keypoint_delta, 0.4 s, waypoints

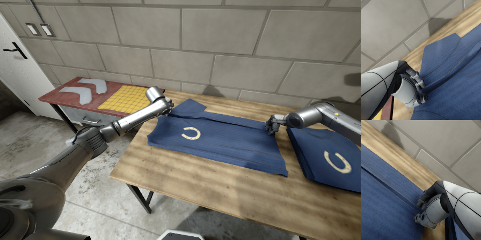R 503 567 499, 0 100 0, 25 0 97, 16, tips 16 34 134, 25 67 135, 7 66 135, -11 60 131. L -81 567 654, 0 100 1, -26 1 -97, 9, tips 16 -35 134, 25 -60 135, 6 -60 135, -11 -64 131. Base. Head 7 44. Camera 584, 0 69 72, 100 0 0

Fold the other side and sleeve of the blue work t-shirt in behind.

R499503495502501510496501489t500505501i500491500m500494501r500492500 L498504496501499506497499489t501494501i500506500m500508500r500506500 B500500500
